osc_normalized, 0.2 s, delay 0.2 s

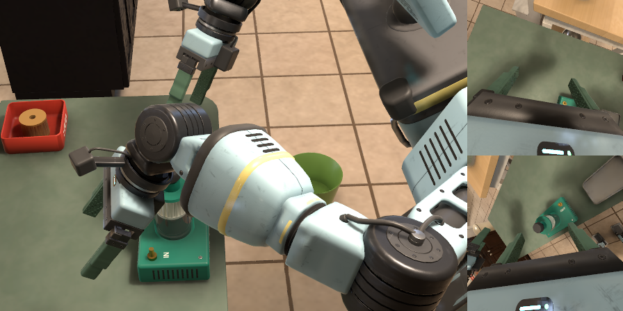R 486 7 1068, 42 25 -87, -44 -78 -44, 88. L 627 272 1054, 57 2 -82, 2 -100 0, 100. Base. Camera 505 934 1786, -8 -74 -67, -99 11 0

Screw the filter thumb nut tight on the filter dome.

[-0.002, 0.000, -0.002, -0.003, -0.003, 0.000, -0.63, 0.000, 0.000, 0.000, 0.000, 0.000, 0.000, -0.83, 0.000, 0.000, 0.000]
